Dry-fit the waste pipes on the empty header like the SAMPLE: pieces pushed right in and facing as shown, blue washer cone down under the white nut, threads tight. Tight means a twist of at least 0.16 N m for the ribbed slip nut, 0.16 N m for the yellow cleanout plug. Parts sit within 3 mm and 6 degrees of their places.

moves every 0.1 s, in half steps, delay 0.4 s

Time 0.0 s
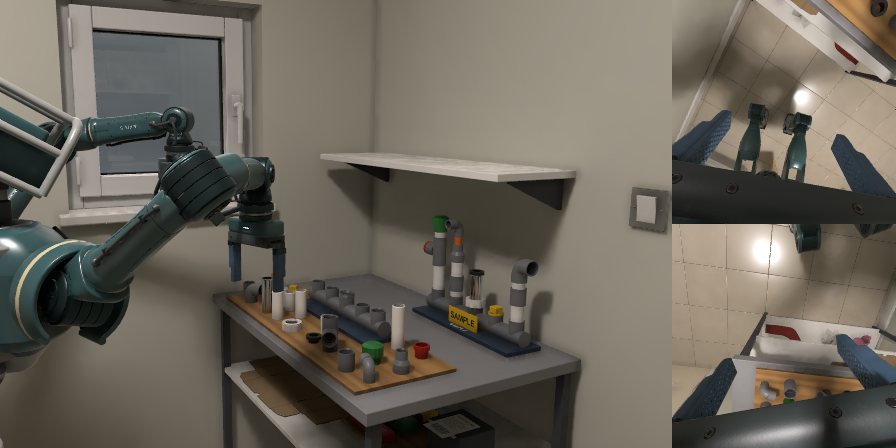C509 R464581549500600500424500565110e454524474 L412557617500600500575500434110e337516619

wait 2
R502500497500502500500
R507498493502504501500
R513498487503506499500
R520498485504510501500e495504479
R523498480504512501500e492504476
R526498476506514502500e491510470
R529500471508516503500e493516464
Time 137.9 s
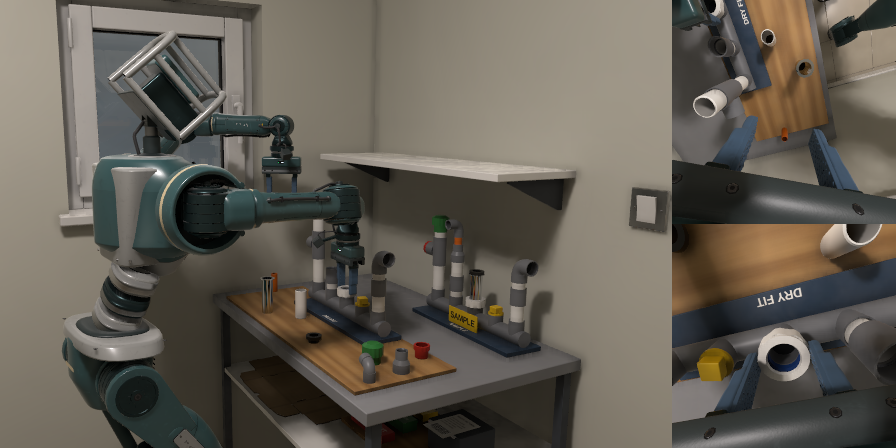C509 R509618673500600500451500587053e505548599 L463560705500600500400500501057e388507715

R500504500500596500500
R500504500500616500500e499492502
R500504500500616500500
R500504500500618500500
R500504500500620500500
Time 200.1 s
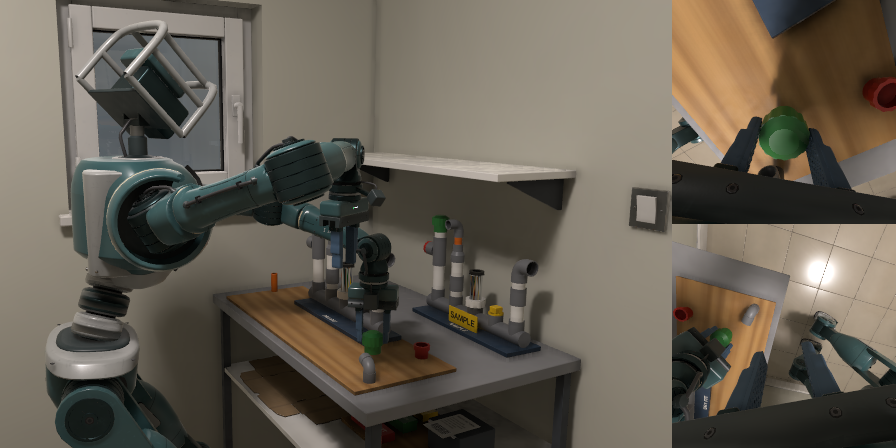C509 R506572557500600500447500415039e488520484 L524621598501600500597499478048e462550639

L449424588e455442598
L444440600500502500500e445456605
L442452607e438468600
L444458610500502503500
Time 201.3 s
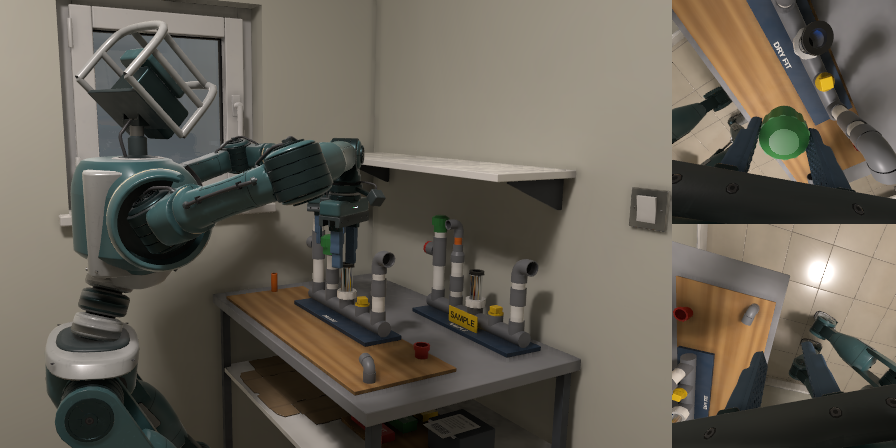C509 R506572557500600500447500415039e488520484 L497577655501600500597499475048e430526690

L486460622501502502500
L487460621
L488464615
L491480594
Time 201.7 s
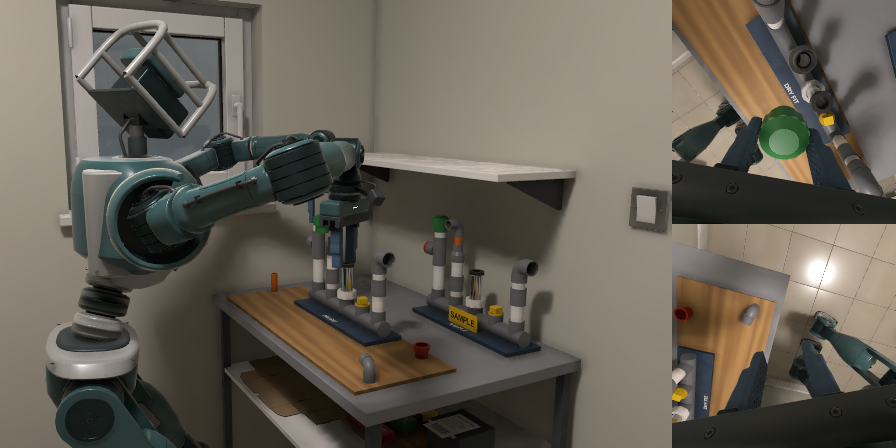C509 R506572557500600500447500415039e488520484 L492568680501600499596499474048e419524697

L494494568
L497502537
hold
L501500502
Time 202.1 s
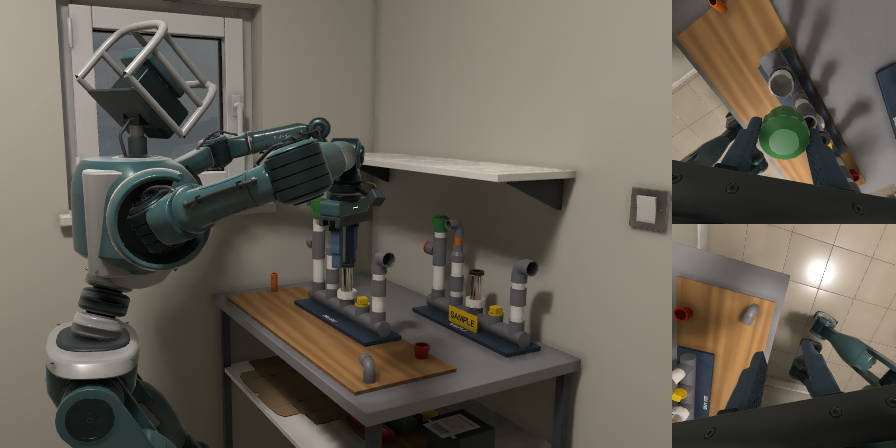C509 R506572557500600500447500415039e488520484 L490561704500600499596499473048e417524697

hold
hold
L503514500
L504528502
L501540502
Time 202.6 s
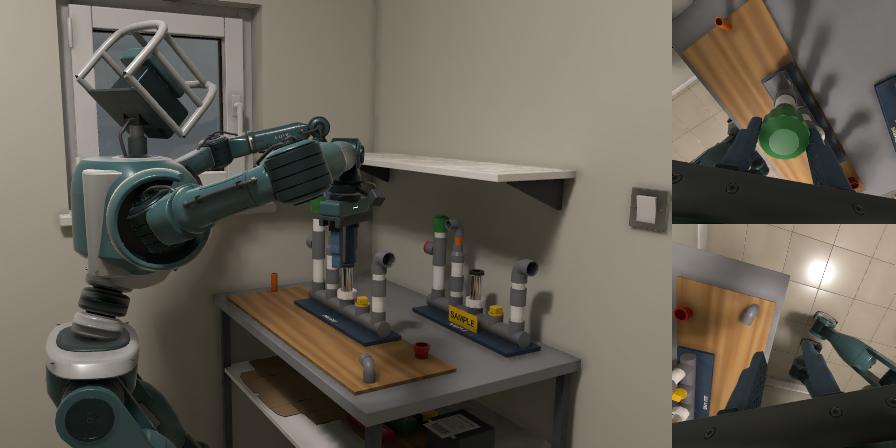C509 R506572557500600500447500415039e488520484 L490561709500600500596500473048e417524697

L500540500500500497500
L500536500
L498536501
L498536504
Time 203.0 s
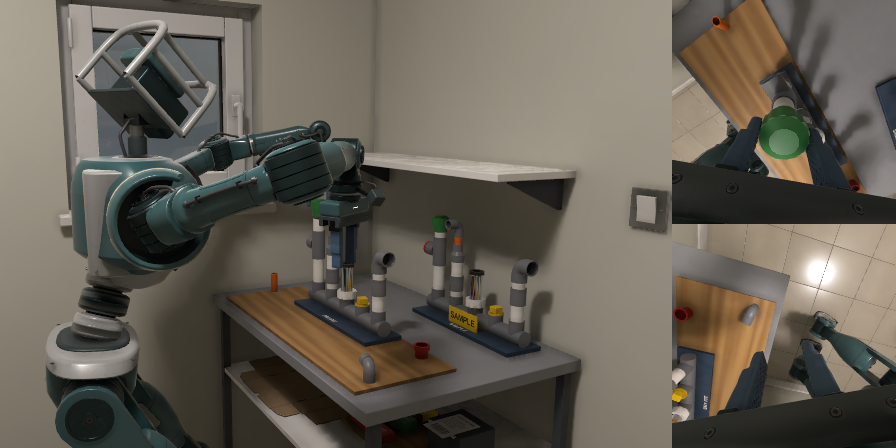C509 R506572557500600500447500415039e488520484 L490565709500600500596500473048e417525698

L500518503500500503500
hold
hold
hold
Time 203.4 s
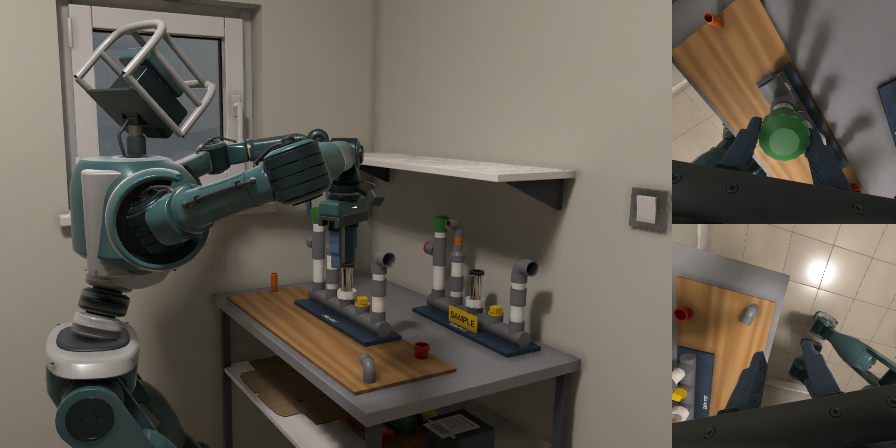C509 R506573557500600500447500415039e488520484 L490572709501600501596499473048e415529699

L500500500500500500500
hold
hold
hold
L500502500500500500513
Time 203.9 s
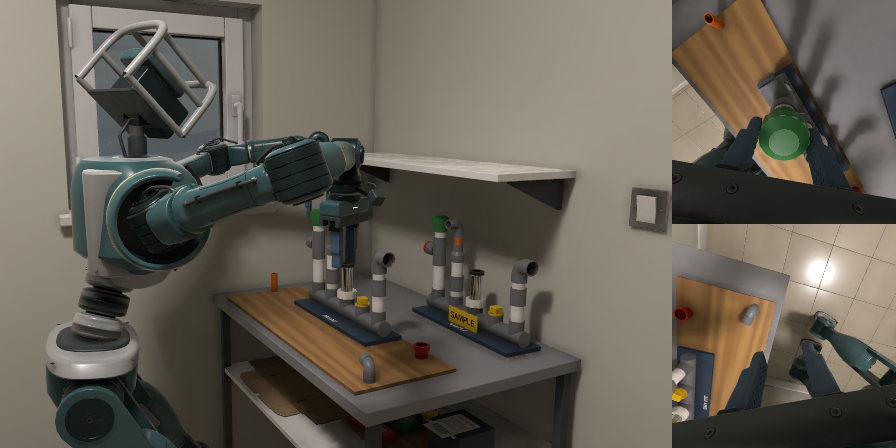C509 R506572557500600500447500415039e488520484 L490572709501600501596499473048e415529699

hold
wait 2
L500492500
L501468502
L498440504497498500500
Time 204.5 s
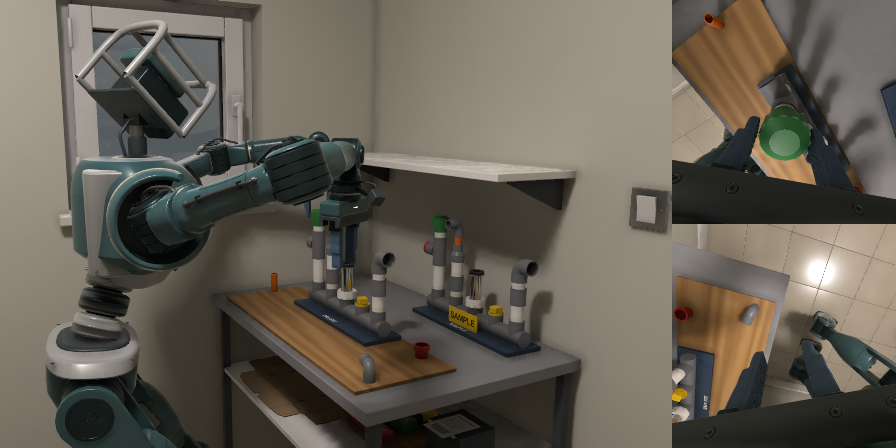C509 R506572557500600500447500415039e488520484 L490572709501600501596499473057e415529699

L489410512498494501500
L477408522500490500475
L458462541500488500500
L443530559500484500500
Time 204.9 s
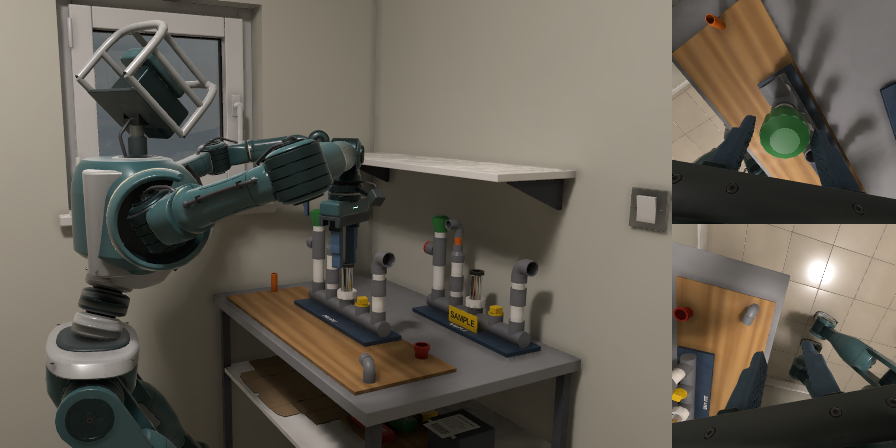C509 R506572557500600500447500415039e488520484 L490567709501600501596499473061e416526698

L439578565498480501500
L443596556498480501500
L446600551501480502500
L447600552501478502500
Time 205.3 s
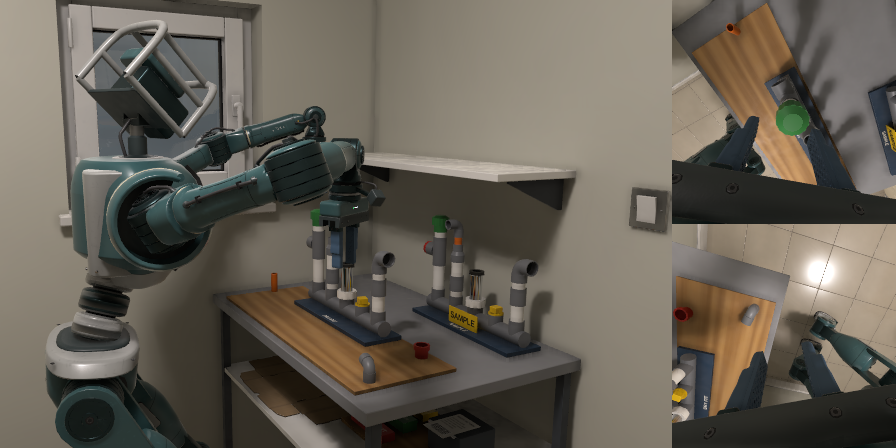C509 R506572557500600500447500415039e488520484 L483555716501600500598499480045e411524700

L447600552500478500500
L447600552500478500500e459532511
L447600552500480500500e464528507
L449600551500482500500e473526505
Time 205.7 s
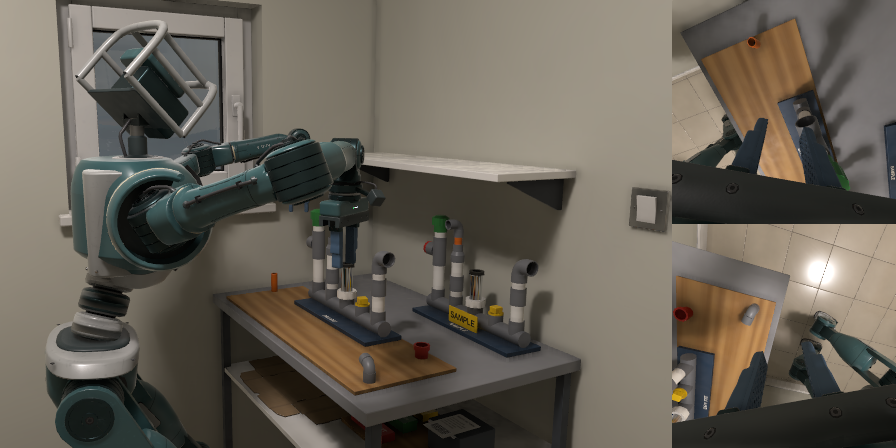C509 R506572557500600500447500415039e488520484 L473572727501600500600499493036e402532704

L451604547500484500500
L458600541500488500500
L472586529500492500500
L486562514502496499500
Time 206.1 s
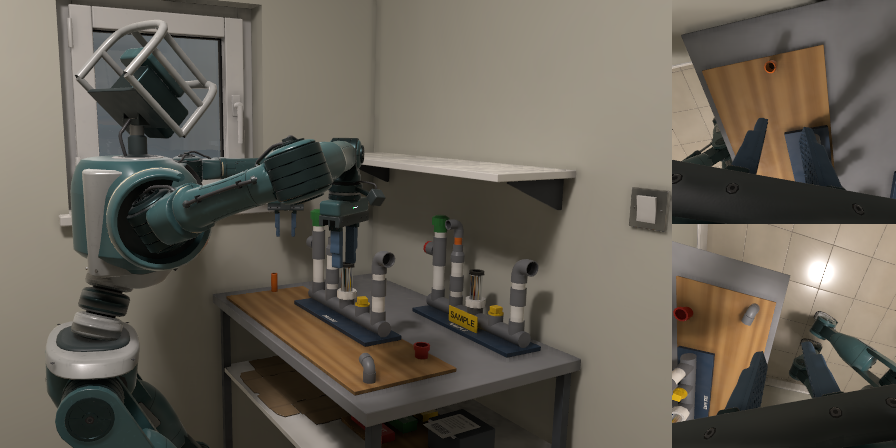C509 R506572557500600500447500415039e488520484 L461597739500600500599500511036e392540707

L494532505
L497510503
hold
hold
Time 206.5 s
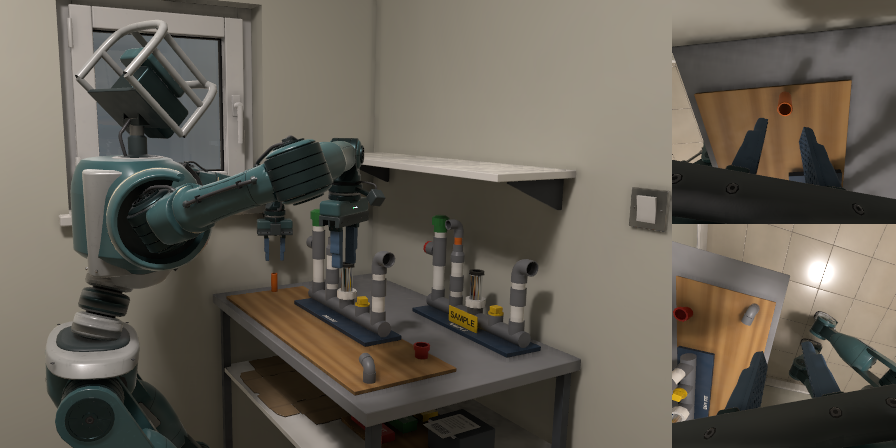C509 R506572557500600500447500415039e488520484 L453616747500600499598500519036e391546707

hold
L500502500
L503514500
L504528502
L503540503
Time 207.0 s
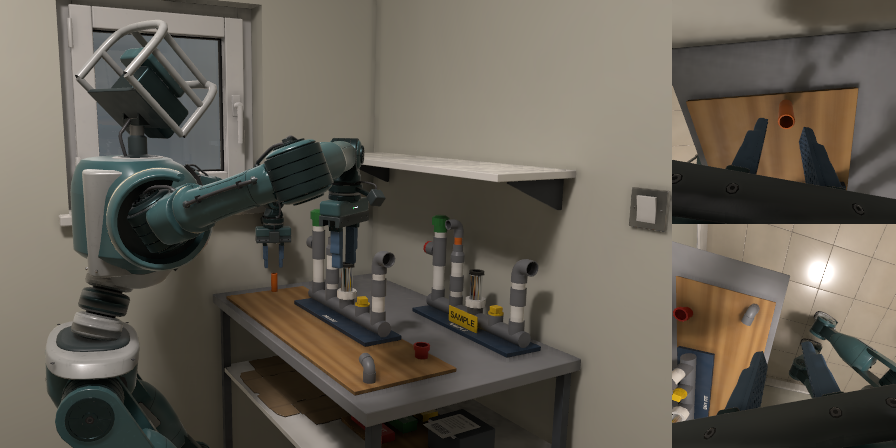C509 R506572557500600500447500415039e488520484 L453619747501600500598499519036e391546707

L500544503
L500542500
L500532500
L501518502
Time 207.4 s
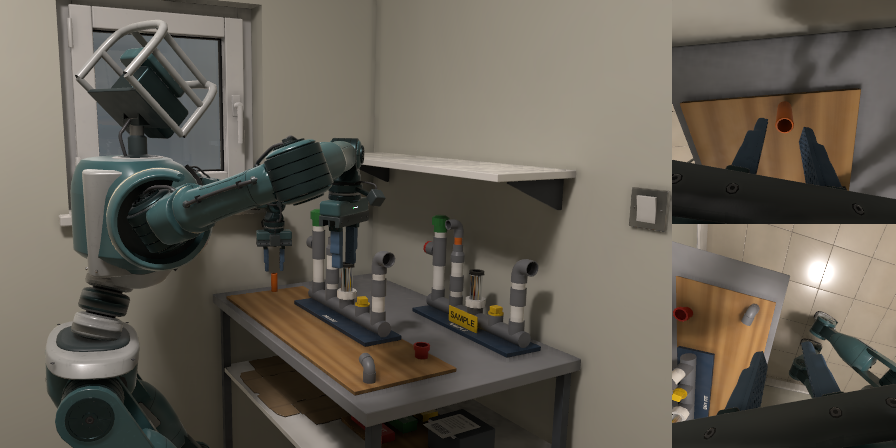C509 R506572557500600500447500415039e489520484 L453624748500600500598500519036e393548707

L500506500
hold
L500500500500500500464
hold
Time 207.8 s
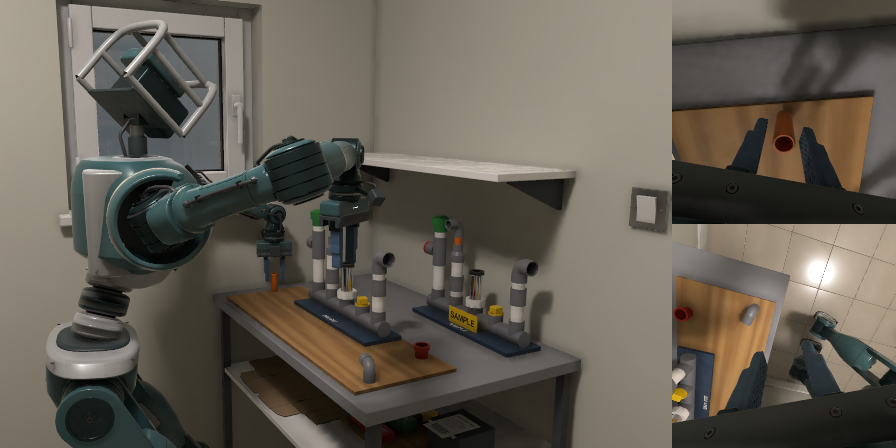C509 R506572557500600500447500415039e489520484 L453631748500600500598500519036e395551706

hold
hold
hold
hold
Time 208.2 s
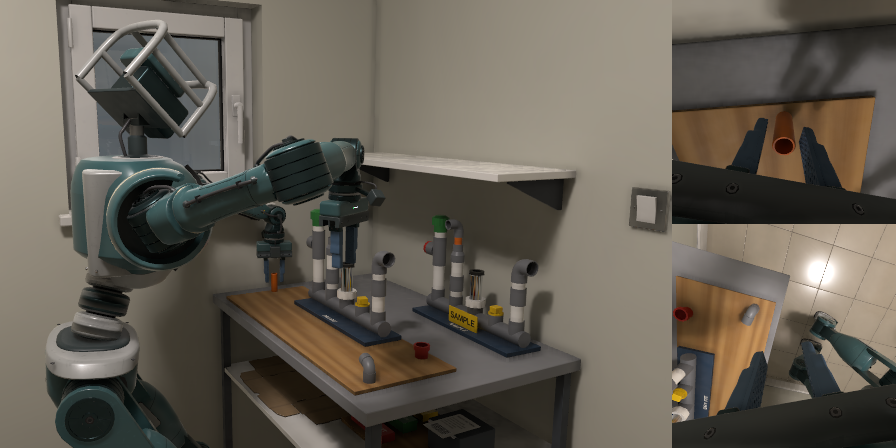C509 R506572557500600500447500415039e489520484 L453631748500600500598500519027e395551706

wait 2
L500470497
L498438491
L493408477500498500500
L486396459
L480396436498498501500
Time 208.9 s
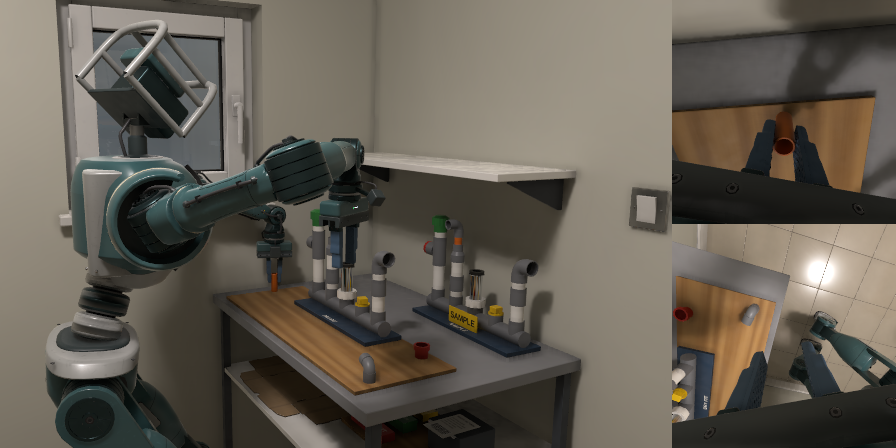C509 R506572557500600500447500415039e489520484 L453631748500600500598500519020e394550707

L473406415498498501500
L473420400
L478430393498498501500
L498432392
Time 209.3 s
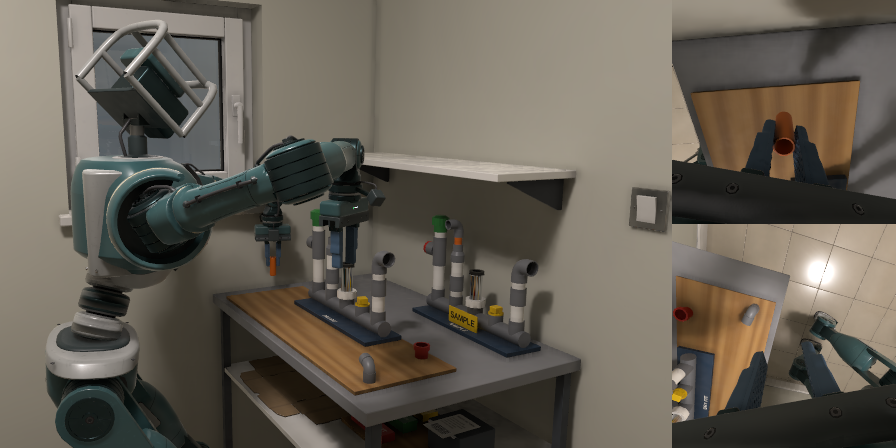C509 R506572557500600500447500415039e488520484 L452611741501600500598499520020e383544707

L521430395498498501500
L552430406498498501500e548470504
L577434421498498501500
L599438440498498501500
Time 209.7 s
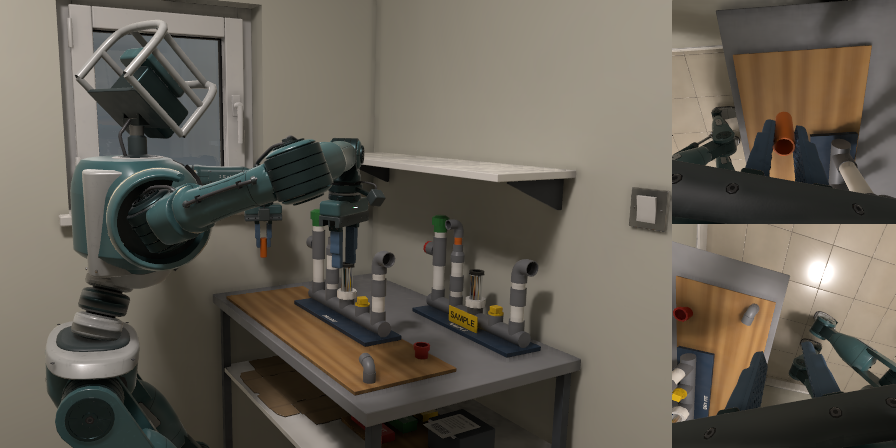C509 R506572557500600500447500415039e489520484 L447596723501600501598499521020e373543706

L610446454
L616450464499498498500
L619454470
L621460473502498499500
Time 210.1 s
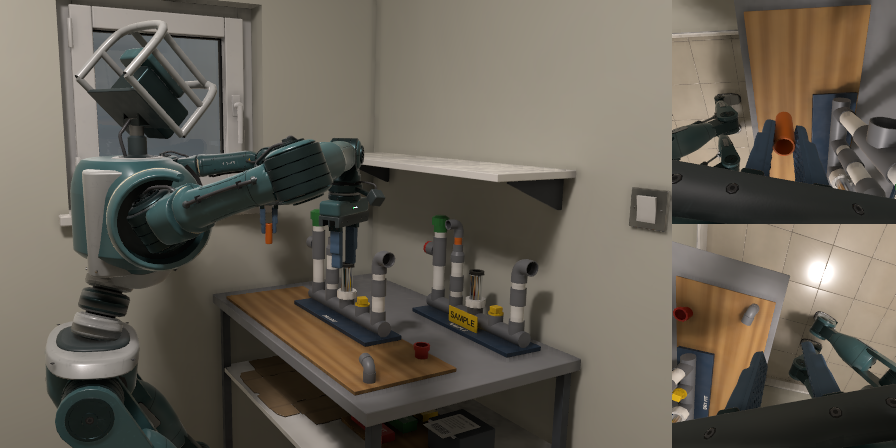C509 R506572557500600500447500415039e489520484 L458580702500600501597500523020e387535707

L617472474
L593498479
L561520488
L529520497
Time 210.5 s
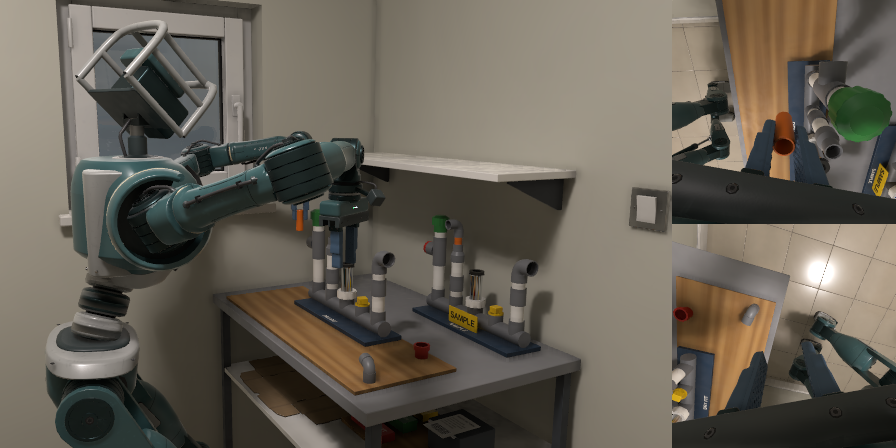C509 R506572557500600500447500415039e489520484 L483569695500600499597500524020e413528700

hold
hold
hold
L500512503
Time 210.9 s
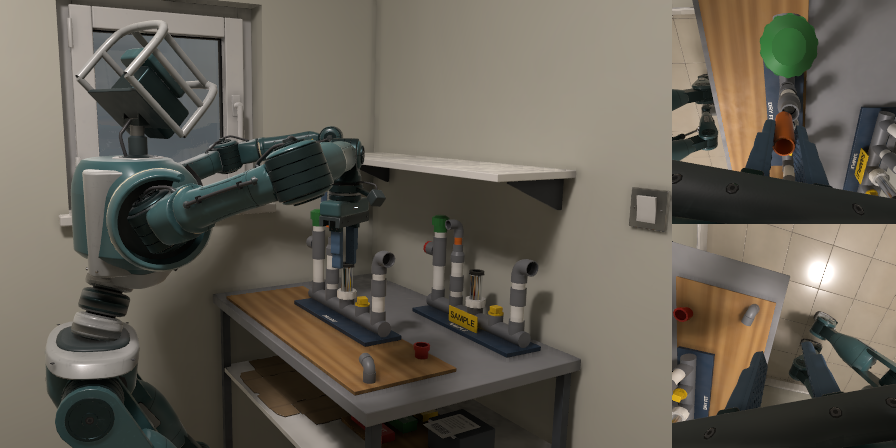C509 R506572557500600500447500415039e488520484 L500569691500600500597500524020e426528693

L500522503
L500528503498500501500e497506503
L500530500
L502532499
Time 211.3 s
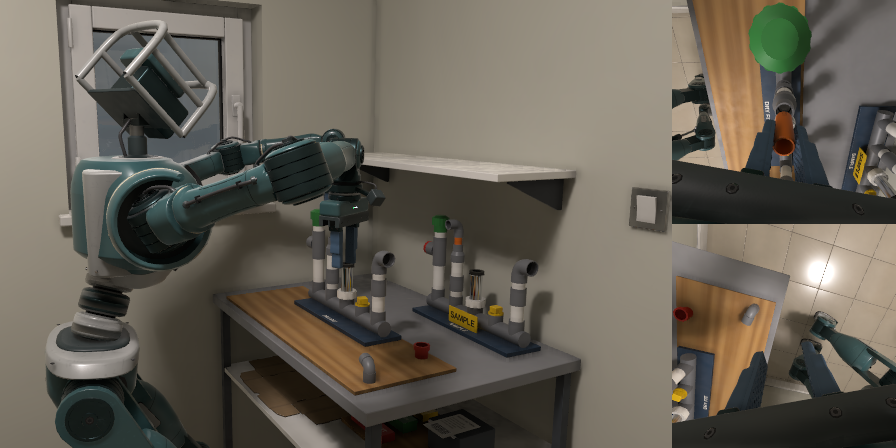C509 R506572557500600500447500415039e488520484 L500570691500600500597500524020e426528694

L500532500
L500526500
L500520500
hold
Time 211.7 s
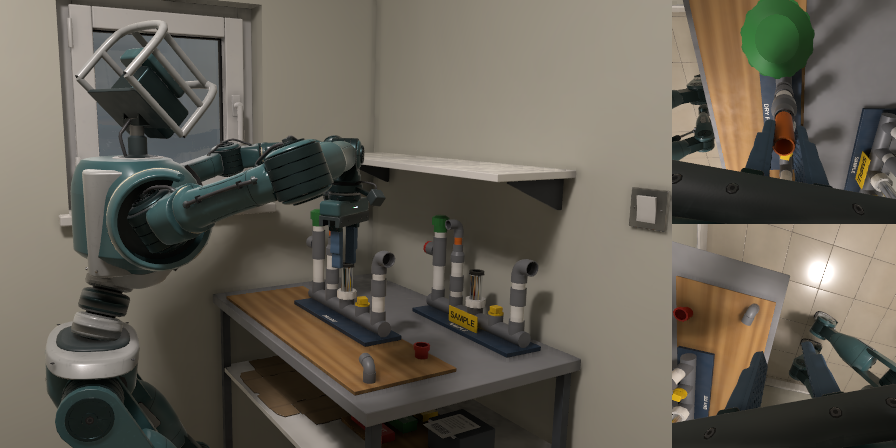C509 R506572557500600500447500415039e488520484 L500576691500600500597500524020e426530694

hold
hold
L500502500
hold
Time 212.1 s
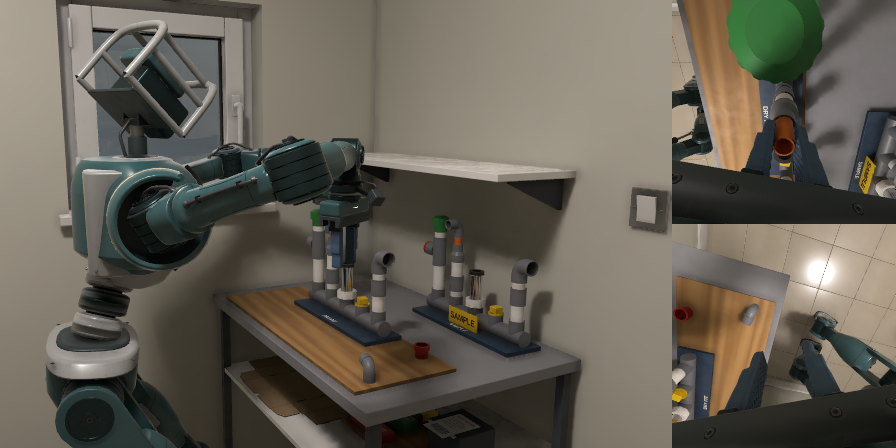C509 R506572557500600500447500415039e489520484 L501580691500600500597500524020e425532695

hold
hold
L500500500
hold
hold
hold
L500500500500500500512
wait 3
L500496500
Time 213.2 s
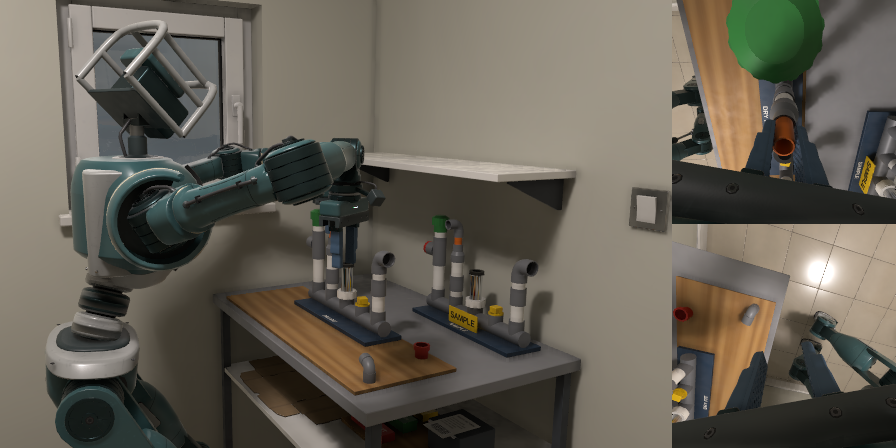C509 R506572557500600500447500415039e488520484 L501580691500600500597500524021e425532695

L500478500
L500456497
L500430482500498500500
L500424460500498500511
L502456428500496500500
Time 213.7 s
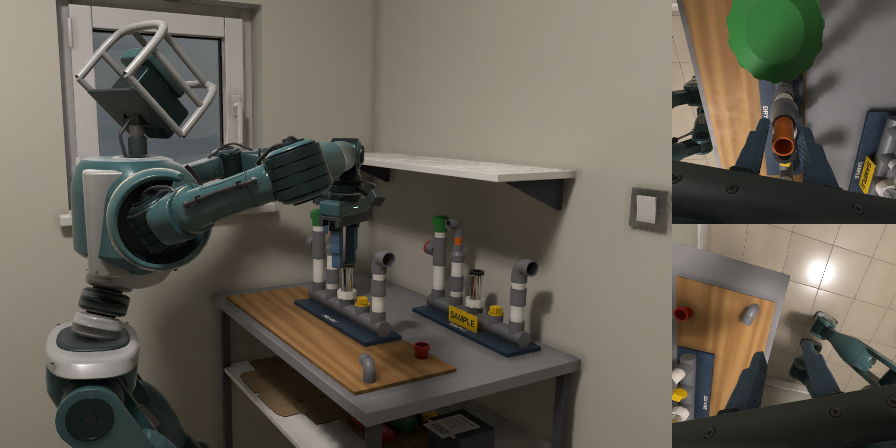C509 R506572557500600500447500415039e488520484 L500579691500600500597500524032e426531694

L501498399500494500500
L502528388500494500500
L502540391500494500500
L502546391500492500500e530506480
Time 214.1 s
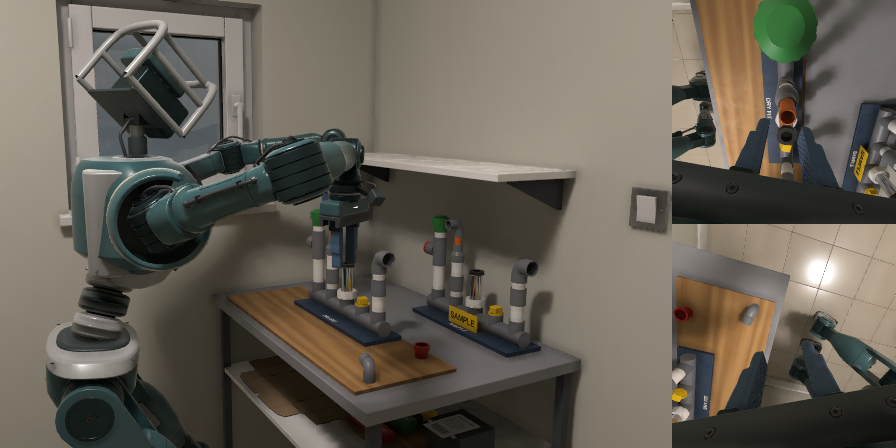C509 R506572557500600500447500415039e488520484 L500566685500600500597500525039e427525692

L502548391500492500500e532506476
L502548394499494498500e536508472
L501552397499494498500
L501558402500494500500
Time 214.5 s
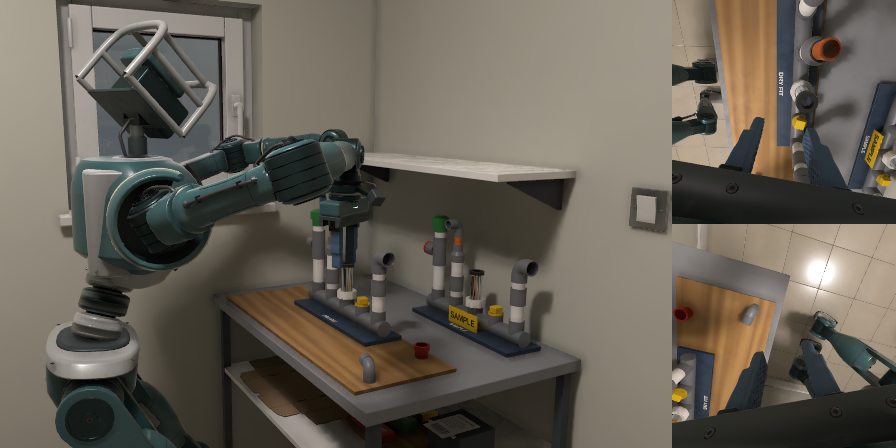C509 R506572557500600500447500415039e488519484 L501572662500600500595500530043e432527689

L502562412500494500500
L502558441
L500548469
L500526487
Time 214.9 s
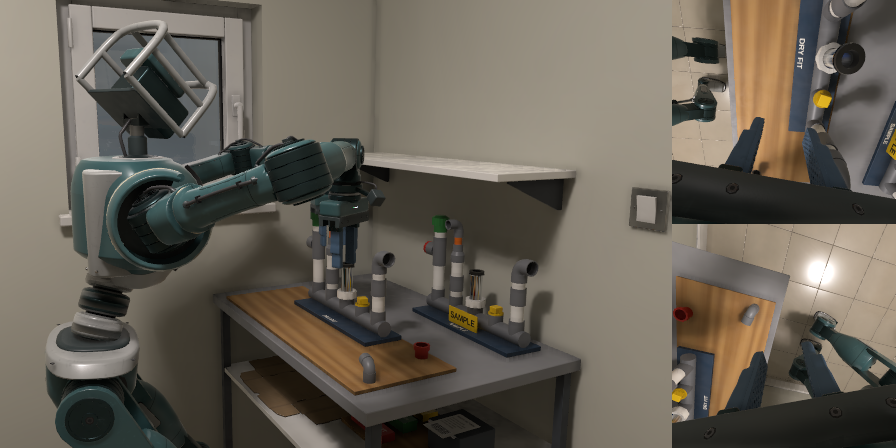C509 R506572557500600500447500415039e488520484 L501583639500600500594500535043e440529682

hold
hold
hold
B500500498
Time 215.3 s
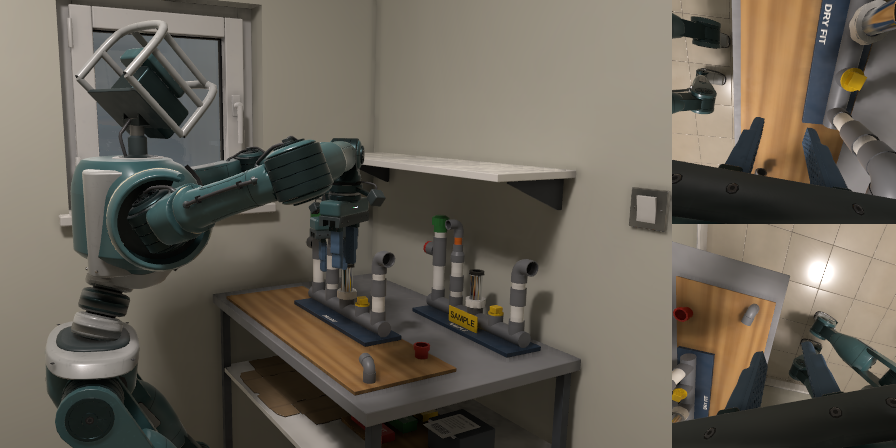C509 R506572557500600500447500415039e488520484 L501594628500600500593500537043e445534678

B500500487
L500500500 B500500470
B501500457
B501500455
B500500466
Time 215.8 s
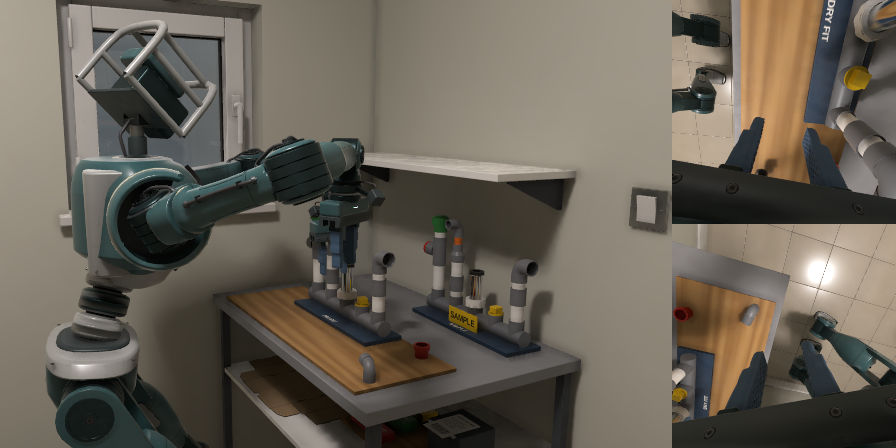C509 R506572557500600500446500416039e488520484 L501594628500600500593500537043e445534678

hold
hold
hold
hold
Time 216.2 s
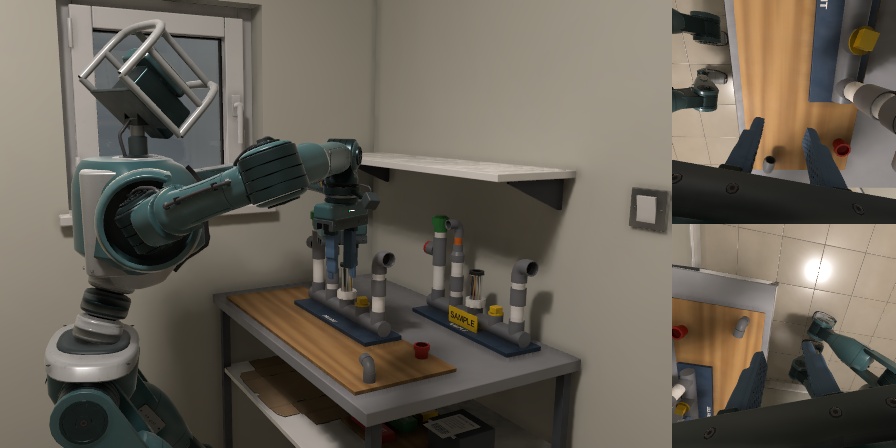C509 R504572544500600500437500423039e476520472 L507594615500600500597500525043e458534671

hold
hold
hold
R505500480500498500500 L507496480
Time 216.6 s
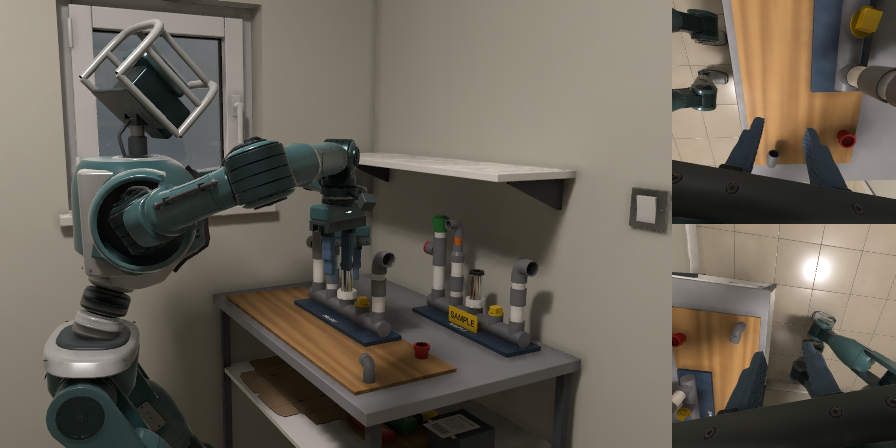C509 R503572543500600500436500423039e476520472 L508594614500600500597500524043e458534671

R508500461500496500500 L515496454
R510500450500494500500 L524520422
R509500454500494500500 L530550404
R506500473 L534568396
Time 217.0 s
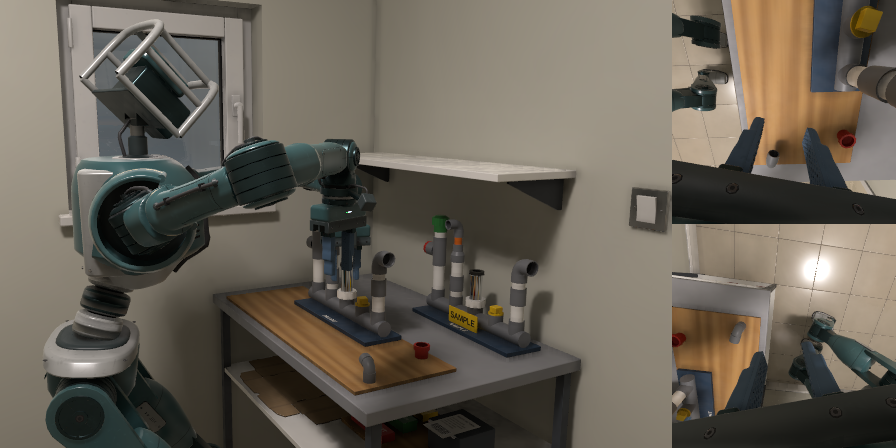C509 R504572541500600500436500423039e475520471 L508594612500600500597500524043e459534670

L534574396
L533576398
R500500500 L532576405
L524566425
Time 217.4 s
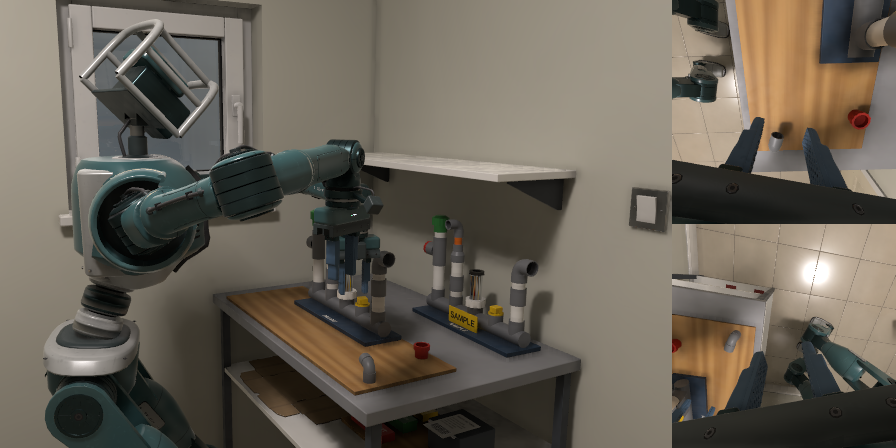C509 R506572532500600500439500421039e471523465 L514602593500600500597500524043e467539652

L517554451
L510530477
L504512493
L501502499
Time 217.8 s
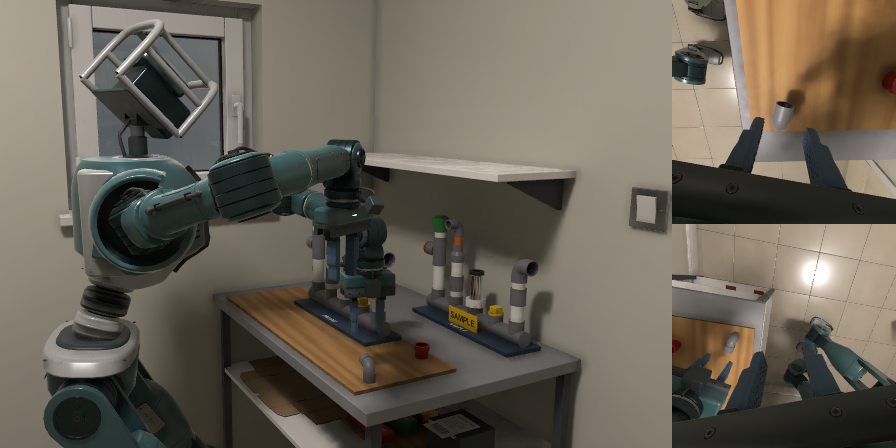C509 R506572532500600500439500421039e471523465 L520617574499600500597501524043e471549629

hold
L500502500
L497520500500502500500
L496540499
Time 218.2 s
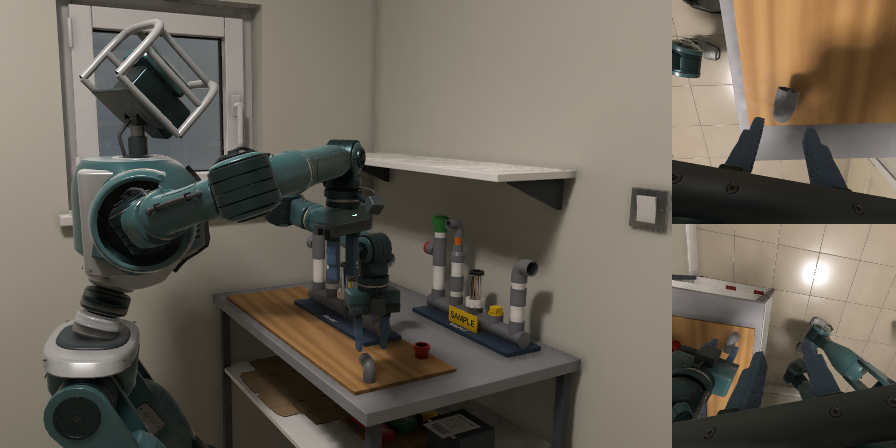C509 R505572532500600500439500421039e471523465 L521621571500600500597500524043e470552625

L496554499500502500500
L499556499
L499552499
L500544500
L500526500
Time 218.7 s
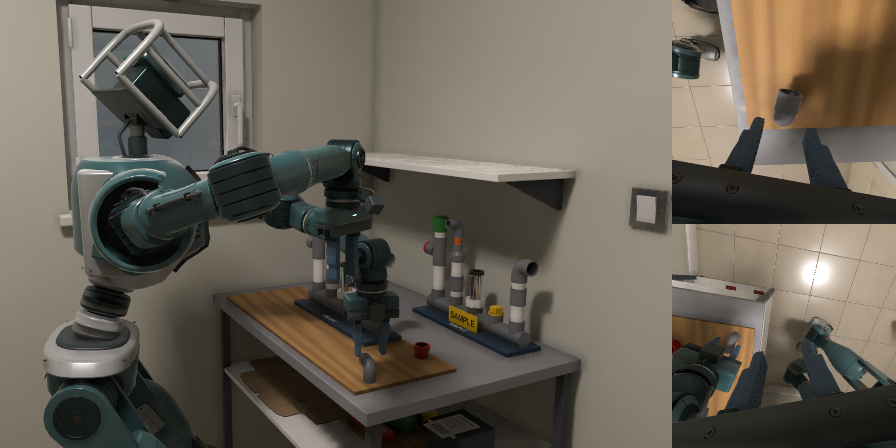C509 R505572532500600500439500421039e471523465 L521627571500600500597500523043e470556624

hold
hold
L501500501500500500460
L501500501500500500460
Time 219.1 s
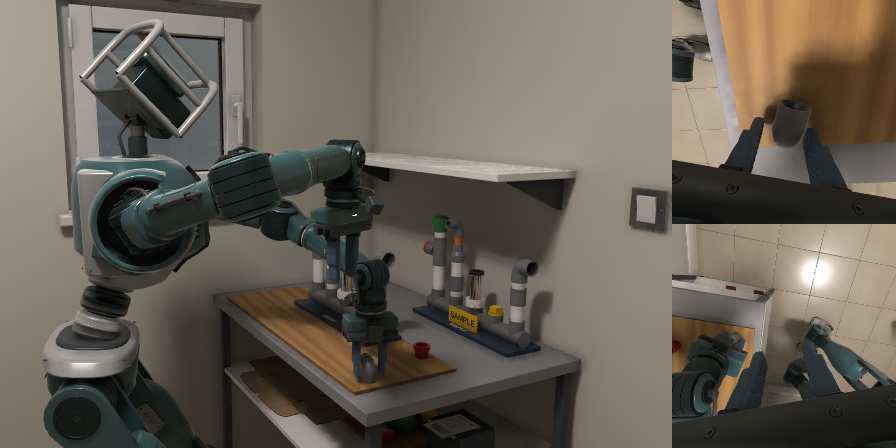C509 R505572532500600500439500421039e471523465 L520637570500600500597500523043e468561621

L500500500500500500460
hold
hold
hold
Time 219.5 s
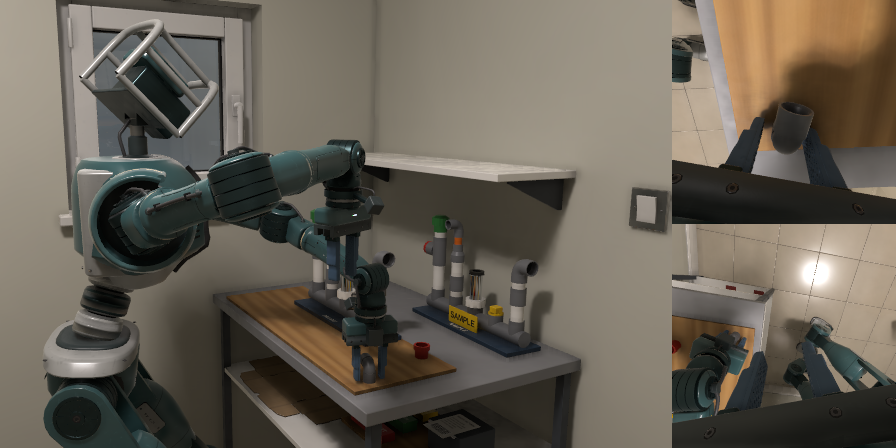C509 R505572532500600500439500421039e471523465 L521637571500600500597500523035e468561621

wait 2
L500474503
L499444507500498500500
R500500500 L497416519500488500500
L493406534500476500500
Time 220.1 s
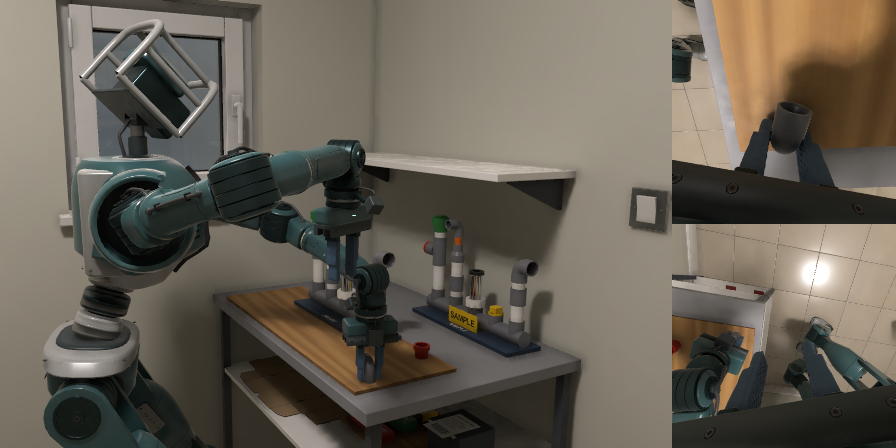C509 R505572532500600500439500421039e471523465 L520637570500600500597500523027e468561621

L490408556500468500500
L487418571500466503500
L486432584500462503500
L485446591501458501500
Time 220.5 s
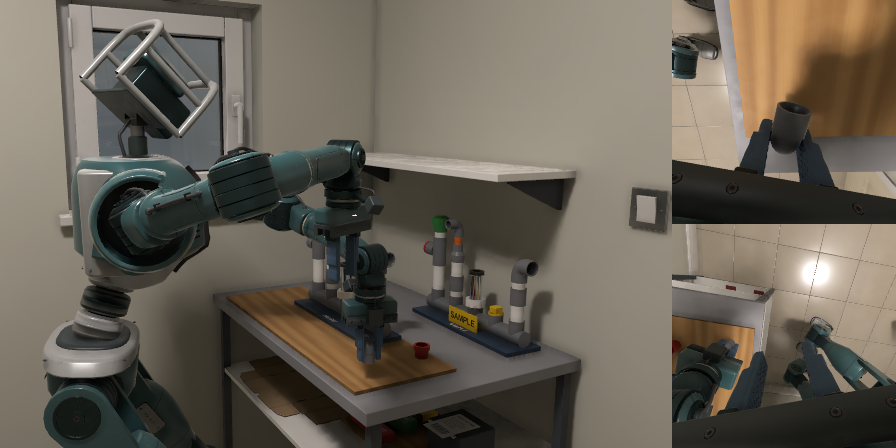C509 R506572532500600500439500421039e471523465 L520624573501600500596499529027e470555626

L482454594500456500500
L482456594499456501500e472462582
L482458594499454501500e467466578
L484460593501452501500
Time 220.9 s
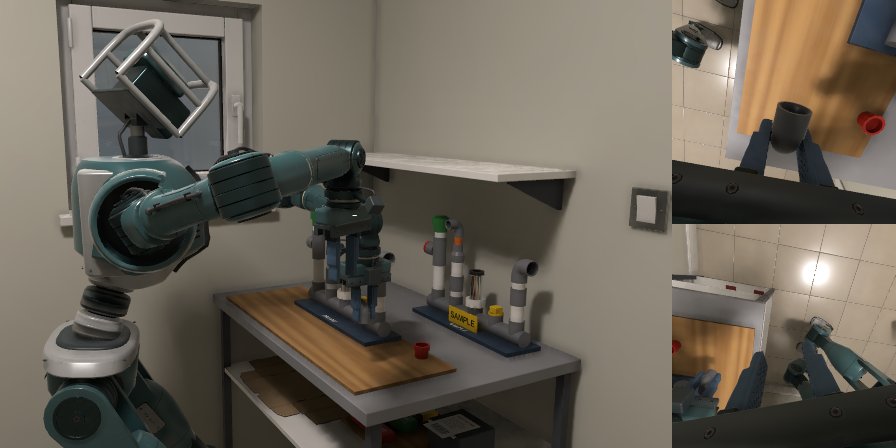C509 R506572532500600500439500421039e471523465 L517607591500600500583500556027e469542648

L485460594501452501500
L484460593501452501500
L485458591500452500500
L483460590500452500500
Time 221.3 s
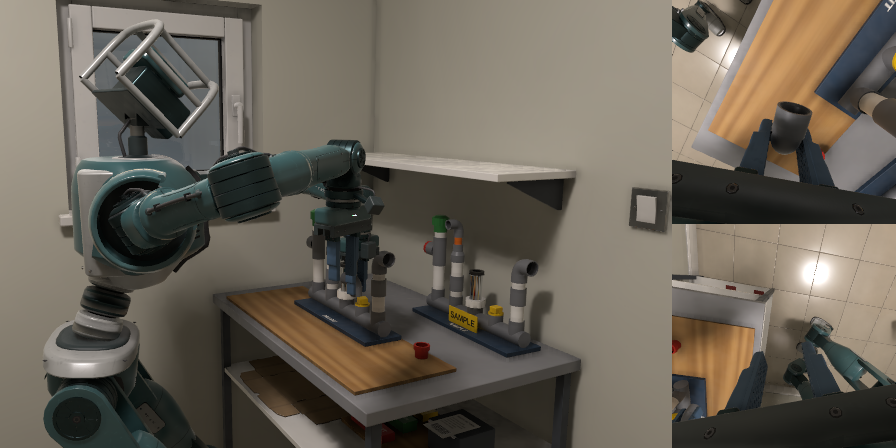C509 R506572532500600500439500421039e471523465 L514598611500600500559500580027e461535666

L485460591500452500500
L484460593501452501500
L484458593501454501500
L484458593500454500500
